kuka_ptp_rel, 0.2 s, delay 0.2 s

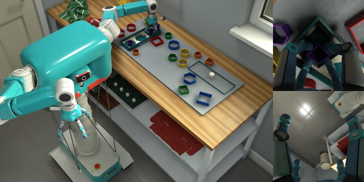R joints 108 66 -70 96 -64 105 148, 430 -241 387, 0 0 -100, 0 100 0, 126, tips 0 -73 123, 72 0 123, 0 72 123, -72 0 123. L joints -57 40 65 83 -110 91 -68, -121 739 42, 1 1 -100, 100 -5 1, 35, tips 0 24 122, 24 0 123, 0 -24 123, -24 0 122. Torso joints 415. Base. Camera 1184 -561 1459, -50 44 -75, 67 74 -2

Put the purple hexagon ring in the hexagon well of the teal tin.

L: PTP_REL {A1 -1.28, A2 0.61, A3 1.27, A4 1.02, A5 1.25, A6 1.23, A7 0.73}
L: GRIP(40.8)
L: SET_thumb({thumb_x 0.0, thumb_y 0.7, thumb_z 1.0})
L: SET_middle({middle_x 0.0, middle_y -1.3, middle_z 0.0})
L: SET_ring({ring_x -1.8, ring_y 0.0, ring_z 1.0})
